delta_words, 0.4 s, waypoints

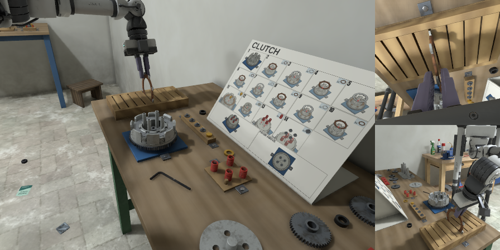R -144 275 817, 19 92 -34, 87 0 49, 12. Base. Camera 392, 3 51 86, 100 -5 0

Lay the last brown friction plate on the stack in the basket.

R right 1 away 1 tipaway 0 close 12
